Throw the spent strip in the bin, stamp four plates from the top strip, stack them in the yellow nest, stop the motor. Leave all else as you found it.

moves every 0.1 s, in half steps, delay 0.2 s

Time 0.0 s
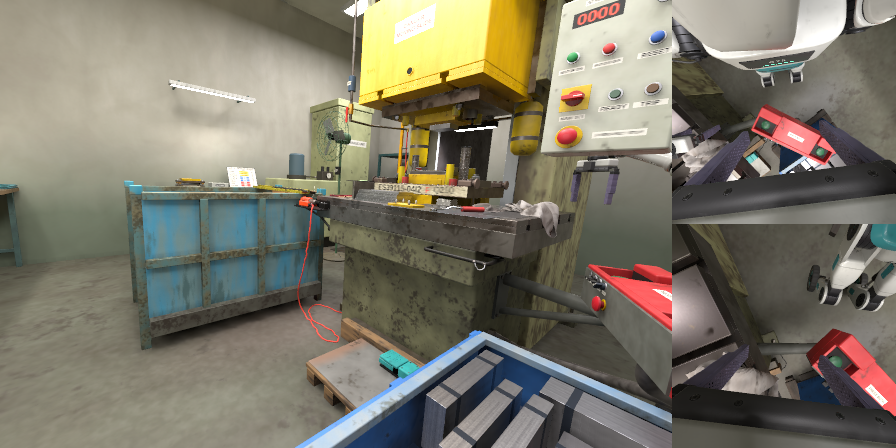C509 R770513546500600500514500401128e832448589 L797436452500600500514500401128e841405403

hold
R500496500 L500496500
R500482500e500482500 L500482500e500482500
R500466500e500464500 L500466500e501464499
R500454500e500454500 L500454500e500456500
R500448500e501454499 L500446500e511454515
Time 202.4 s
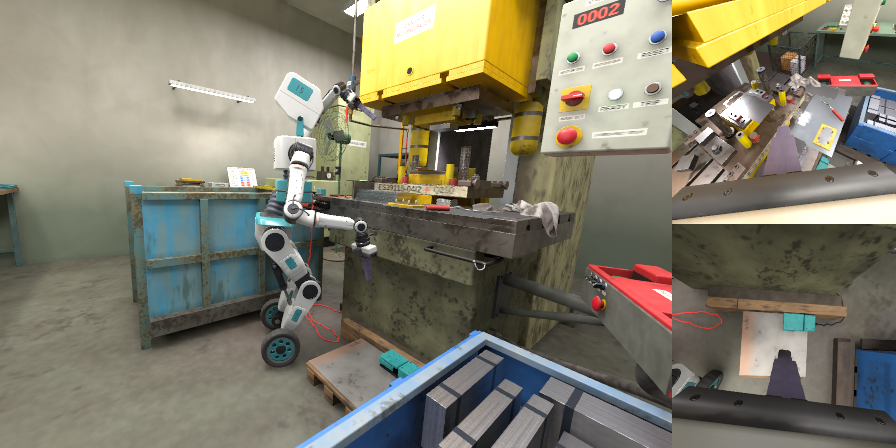C509 R545615565522597510554496416000e456537555 L552414659577561481476500403000e461403728

R500464500e501460501 L500462500e500460500
R500466500e501460501 L500466500e500460503
R500472500e501464504 L500474500e498462504
R500480500e501474504 L500482500e500474503
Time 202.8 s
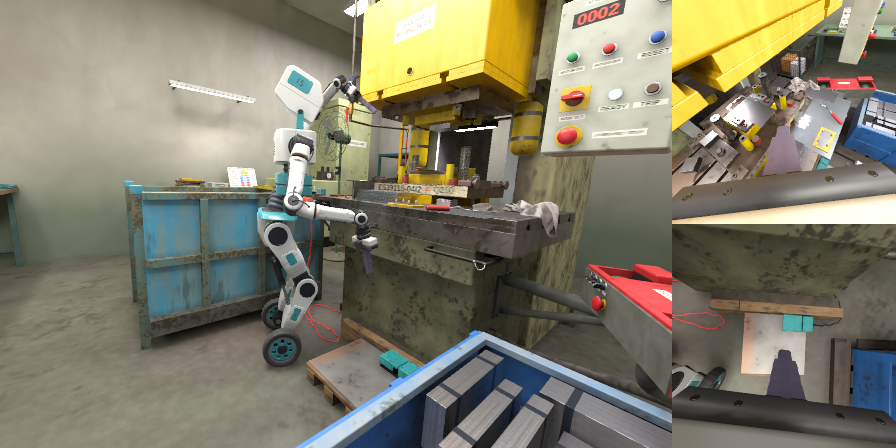C509 R545606565522597509554496416000e456529555 L552405659577561481476500403000e461394728

R500490500e501488501 L500488500e500486500
R500496500
hold
hold
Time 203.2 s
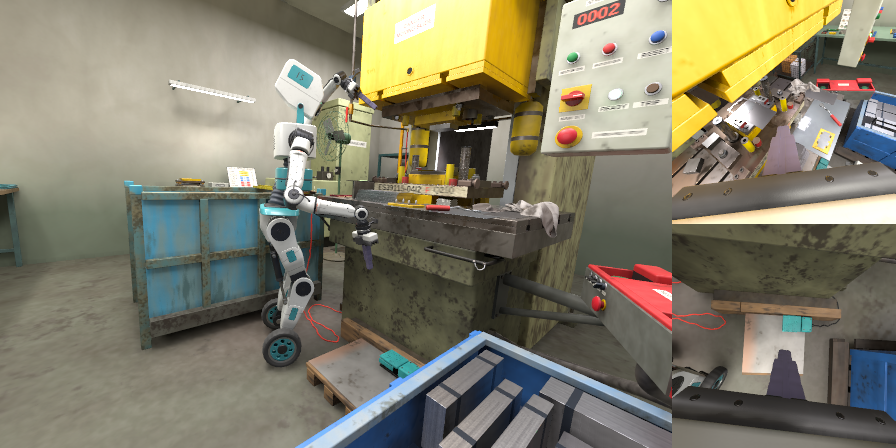C509 R545602565522597509554496416000e456523555 L552401659577561481476500403000e461388729

hold
hold
R509474498503500495500
R519446494506502489510
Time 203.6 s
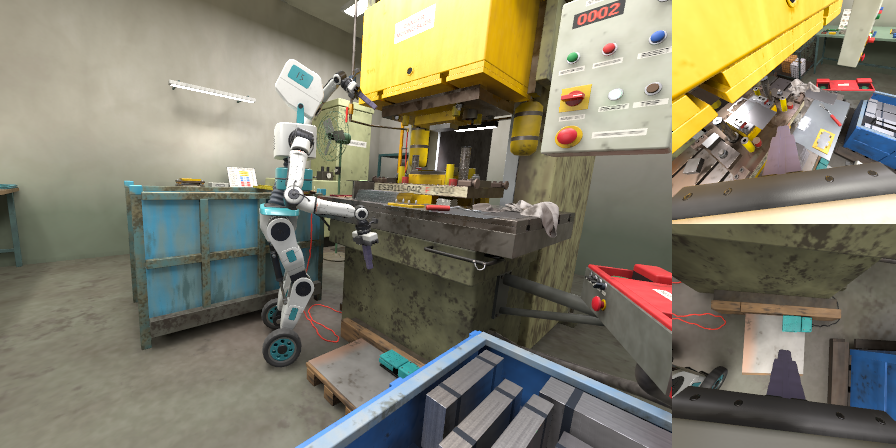C509 R545601565522597510554496416000e456523555 L552401659577561481476500403000e461388729

R528422489509504486507
R532408488512504484509e490488482
R536402486512504481500
R536402486512504481510
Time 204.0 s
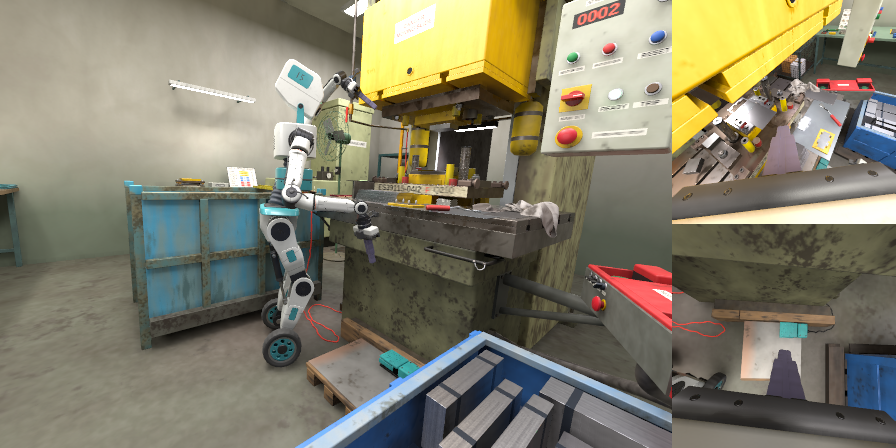C509 R548591564529595513552496415000e454521552 L552401659577561481476500403000e461388729

R537400488511506479500
R535400488511506479503e498494491
R535398488512504481500e505496493
R536398486514504479503
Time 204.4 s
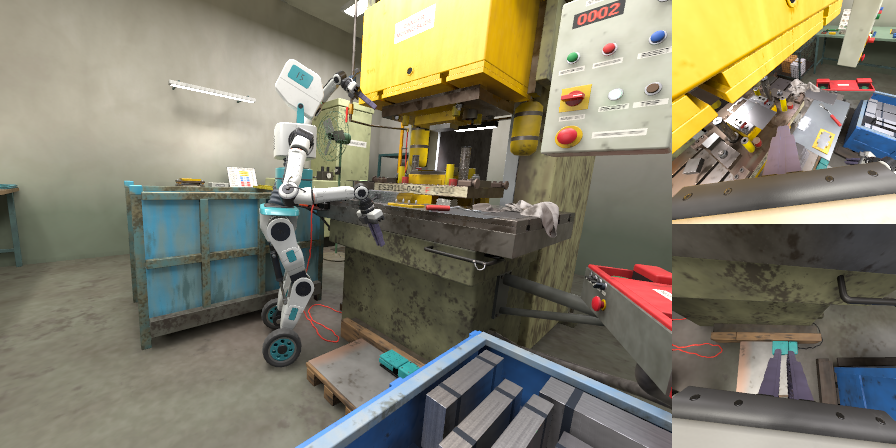C509 R556569561543588520549496413011e452518549 L552401659577561481476500403000e461388729

R538398485514504479500
R536400486512504481503
R536400486511506479500
R539400487513506478504e526500499
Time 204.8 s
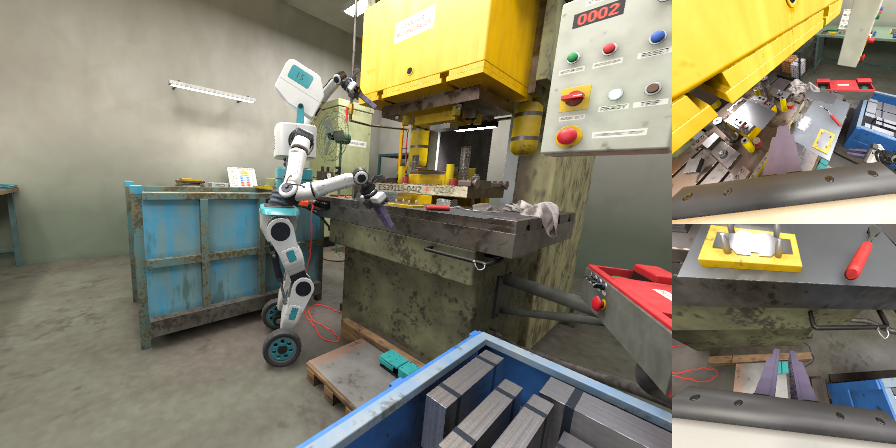C509 R564547558557578526545497411017e454517547 L552401659577561481476500403000e461388729

R547404487513508475500e529504506
R556412487513512472506e532508512
R563430492511514471500
R565448495510516469506
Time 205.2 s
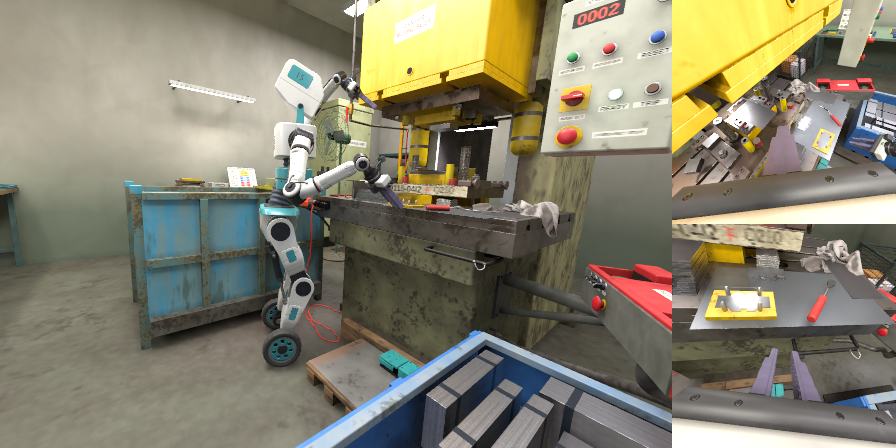C509 R573525555570565530540498409024e460516546 L552401659577561481476500403000e461388729

R567466496509520471500
R568482498509522471506
R568494501506522471500
R568502501506522471505
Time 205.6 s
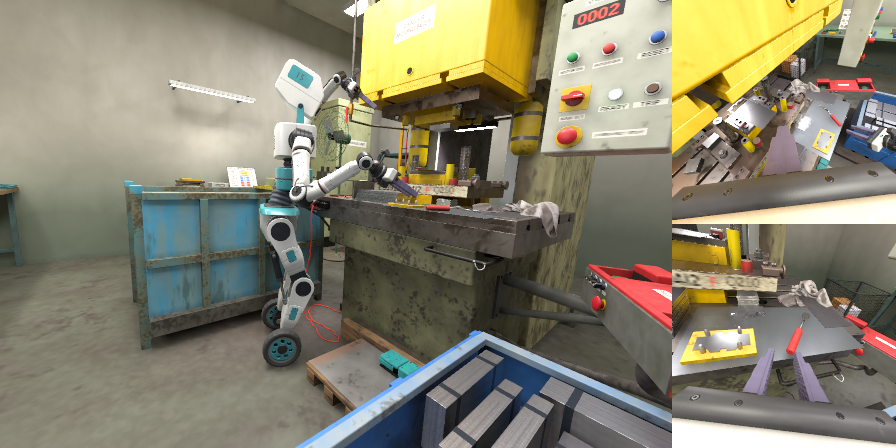C509 R587513554585546525528498404036e466520551 L552401659577561481476500403000e461388729

R564504502504522472500
R559506503504520475503
R548504503505516479500
R534504502502512485500
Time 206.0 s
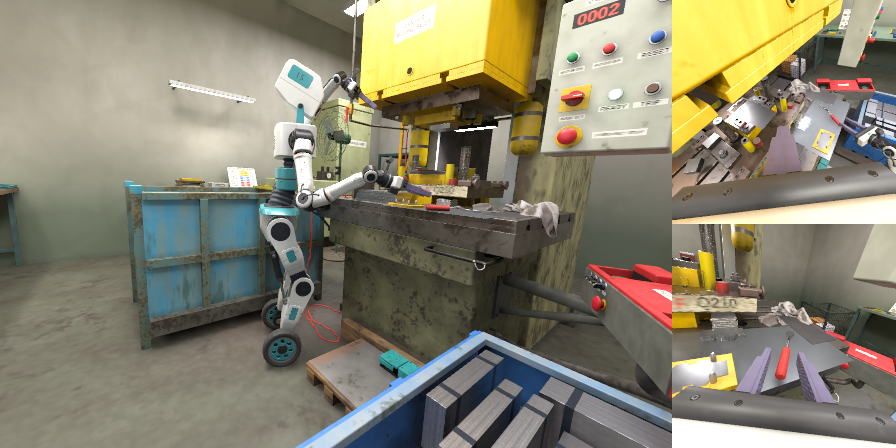C509 R602513554596526512512499401047e471526564 L552401659577561481476500403000e461388729

R517502501500506492500
hold
hold
hold
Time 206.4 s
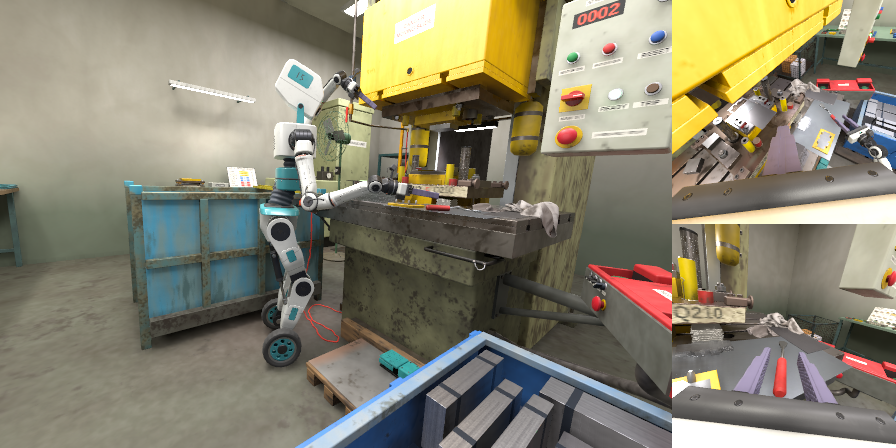C509 R610513554599514504504500400050e475528572 L552401659577561481476500403000e461388729

R500502500
hold
R511514501
R527534503
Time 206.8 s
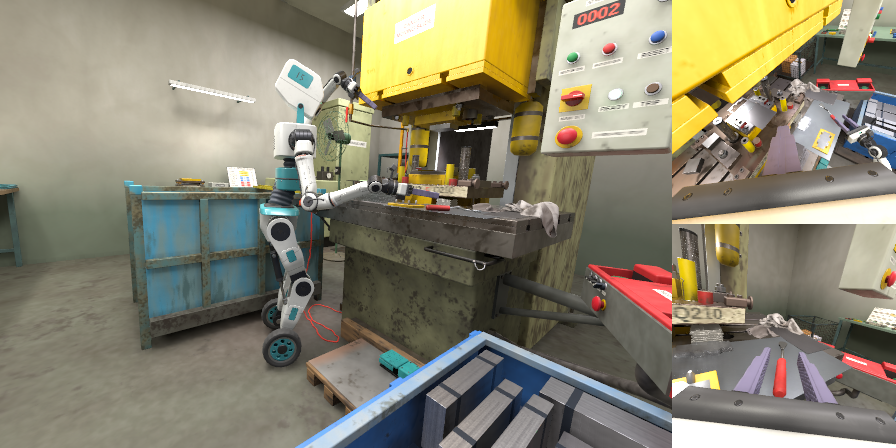C509 R609513554599514504504500400050e475528572 L552401659577561481476500403000e461388729

R537544505
R538544503500500500494
R532540503
R527532503
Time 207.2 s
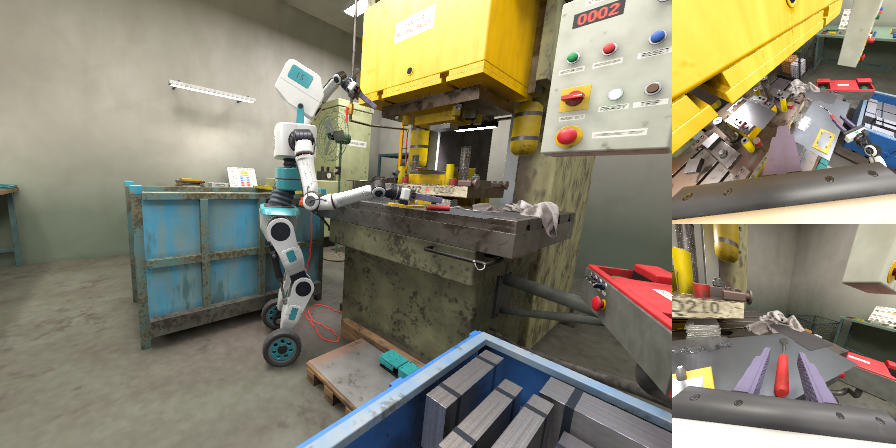C509 R614520555599514504504500400050e477528572 L552401659577561481476500403000e461388729

R517518501
R506508500
hold
R500500500500500500460
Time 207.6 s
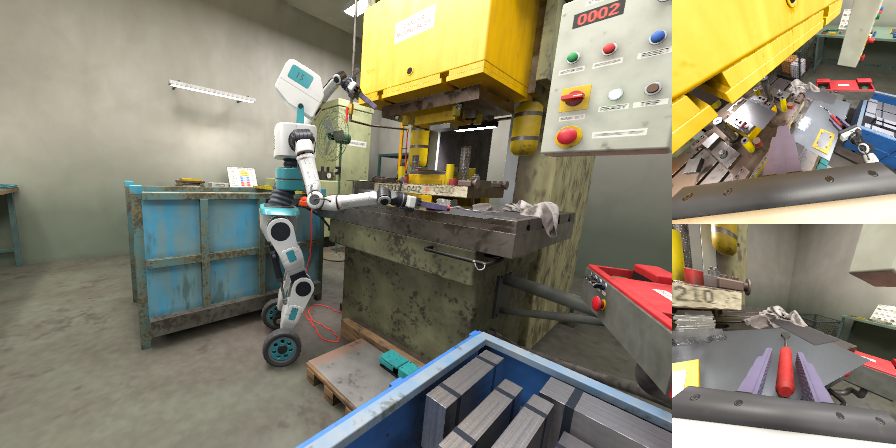C509 R620526555599514504504500400044e481526570 L552401659577561481476500403000e461388729

R500500500500500500460
R500500500500500500490
R499500501500500500490
R500500500500500500490
